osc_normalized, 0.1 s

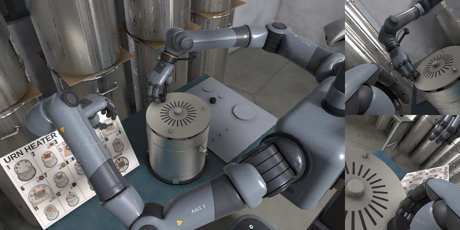R 574 112 286, 1 -1 -100, -8 100 -1, 24, tips 15 26 123, 25 67 124, 6 65 123, -13 41 58. L 524 366 372, 10 -33 -94, -26 90 -35, 20, tips 17 -29 123, 25 -65 125, 6 -65 124, -14 -66 121. Base. Camera -51 624 991, 52 -48 -70, -67 -74 0

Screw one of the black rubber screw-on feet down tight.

[0.002, -0.001, 0.001, 0.001, 0.000, -0.269, 0.83, 0.002, 0.008, -0.001, 0.000, -0.007, -0.002, 0.000, -0.006, 0.000, 0.000, 0.000, 0.000, 0.000, 0.000, 0.000, 0.000, 0.000, 0.000, 0.58, 0.000, 0.000, 0.000, 0.000, 0.000, 0.000, 0.000, 0.000, 0.000, 0.000, 0.000, 0.000, 0.000, 0.000, 0.000]
